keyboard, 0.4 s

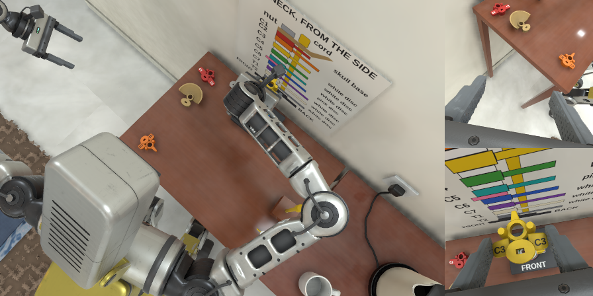R 125 825 361, 40 79 47, 76 0 -64, 65. L -438 870 497, 67 73 -12, -17 0 -98, 80. Base. Camera 1117, 0 97 23, 100 0 0

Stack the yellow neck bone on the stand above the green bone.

R> d1 f12 x14
